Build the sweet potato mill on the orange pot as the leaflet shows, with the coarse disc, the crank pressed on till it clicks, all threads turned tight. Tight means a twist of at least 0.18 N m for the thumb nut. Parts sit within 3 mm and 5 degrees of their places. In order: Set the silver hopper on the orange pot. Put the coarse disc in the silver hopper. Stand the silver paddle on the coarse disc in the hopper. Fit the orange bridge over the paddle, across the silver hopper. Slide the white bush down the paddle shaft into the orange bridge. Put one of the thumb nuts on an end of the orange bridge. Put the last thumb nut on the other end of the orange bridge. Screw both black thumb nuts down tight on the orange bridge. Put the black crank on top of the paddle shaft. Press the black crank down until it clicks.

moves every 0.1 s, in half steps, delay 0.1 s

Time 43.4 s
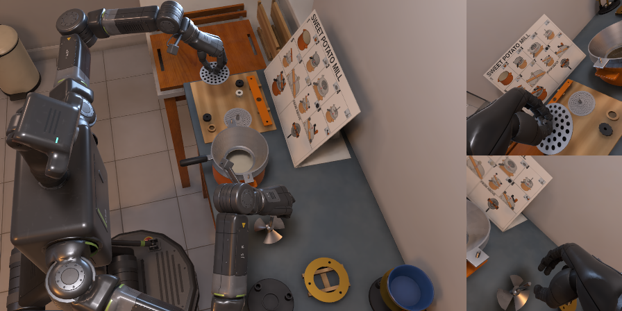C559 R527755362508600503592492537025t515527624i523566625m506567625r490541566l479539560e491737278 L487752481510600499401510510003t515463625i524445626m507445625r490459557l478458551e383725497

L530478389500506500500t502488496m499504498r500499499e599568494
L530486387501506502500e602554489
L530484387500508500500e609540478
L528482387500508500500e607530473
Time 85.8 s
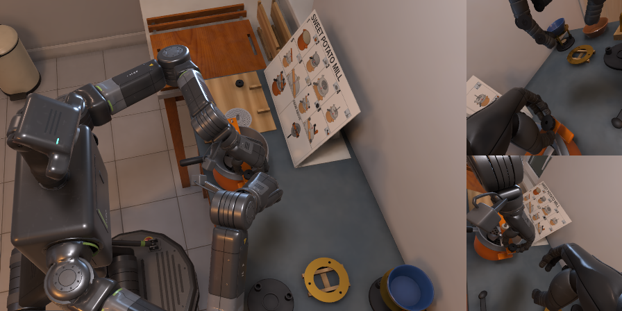C559 R514729356505600507558492581041t515519624i524575625m507575625r490540566l478539559e489728270 L512756389502600500402502520026t515475624i524434625m507435625r490457556l478458550e459730465

Lt500506500i500492500m500491500r500501502l501503503
Lt500504500r500502506l500501504
Lr500501504l501502504
L498492501l501501505
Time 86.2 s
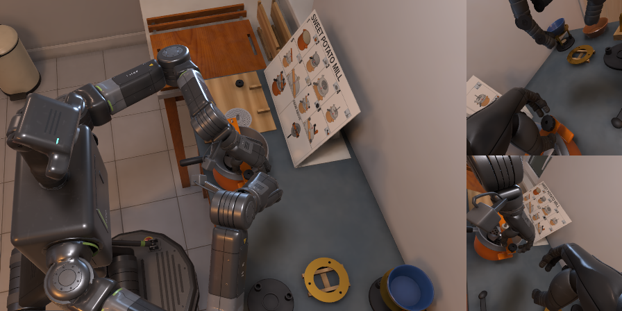C559 R514729356505600507558492581041t515519624i524575625m507575625r490540566l478539559e489728270 L512756389502600500402502520040t515481624i524426625m507427625r490459558l478460553e459730465

L498482501i499500500r501502503
L498464501500498500500r501502503l501500504
L497448499500494500500r500501503l500500502
L496430501500488500500
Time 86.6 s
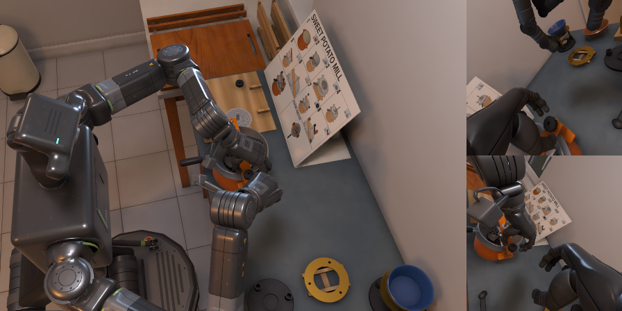C559 R514729357505600507558492581041t515519624i524575625m507575625r490540566l478539559e489728270 L512753390502600500402502519041t515481624i524426625m507426625r491461563l479461558e459728465

L496412506500480500500r500499501
L496422531500474500500r500499501e497448499
L495456567499474498500r500499501e476474529
L496496601499476498500r500500501e453500560
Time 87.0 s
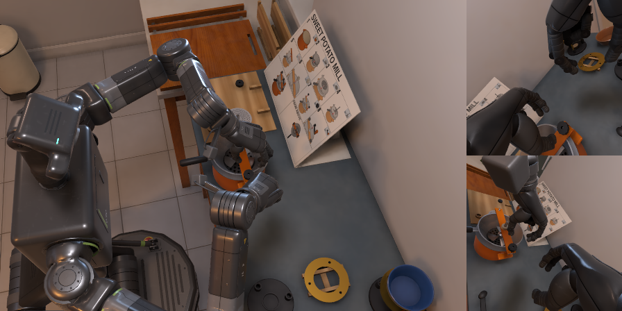C559 R514729356505600507558492581041t515519624i524575625m507575625r490540566l478539559e489728270 L512740390502600500401502510041t515481624i523426625m507426625r490460565l478461559e461719462

L494518614500482500500e441518570
L493528616500484500500e435526570
L492530614500486500500
L493530612500486500500
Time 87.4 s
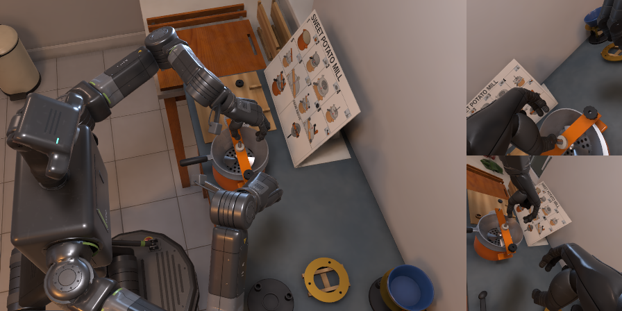C559 R514729357505600507558491581041t515519624i524575625m507575625r490540566l478539559e489728270 L511739409502600501400502495041t515481624i523426625m507426625r490460566l478461559e450721475

L495528611502486499500
L495530609502484499500
L493532612500484500500
L493530610500486500500
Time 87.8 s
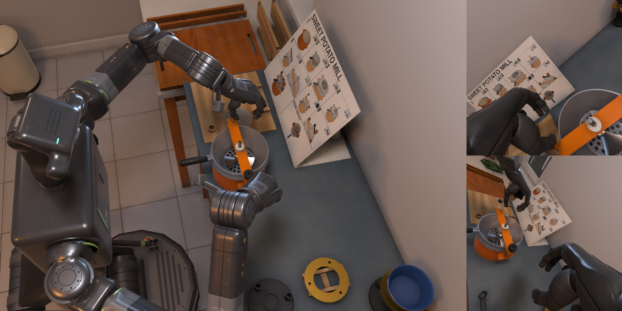C559 R514729357505600507558492581041t515519624i524575625m507575625r490540566l478539559e489728270 L510745432502600501401503485041t515481624i523426625m507426625r490460566l478461559e436727486

L493530612502486499500e430508532
L495528609501484497500
L495530611499484498500
L495530609500486500500
